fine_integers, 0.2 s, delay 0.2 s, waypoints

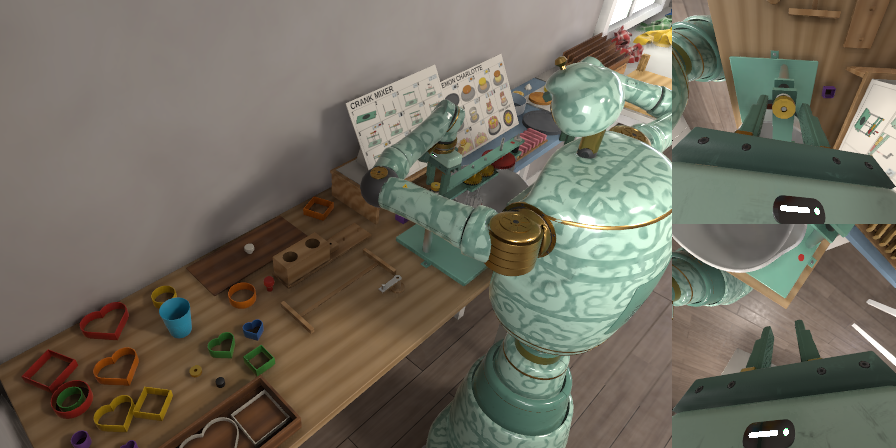R 256 -420 1118, -1 2 -100, 71 -71 -1, 31. L 406 -2 1083, 0 0 -100, 98 -19 0, 44. Base. Camera -262 1009 1943, 56 -52 -65, -68 -73 0
25612,-41966,111821,-28886,-11918,-23,3079,40551,-216,108334,24253,19962,-21,4390,0,0,0

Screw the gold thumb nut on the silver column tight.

25608,-41907,111778,-28889,-11916,-22,3079,40605,-219,108293,16615,26655,-22,390,-2,17,1
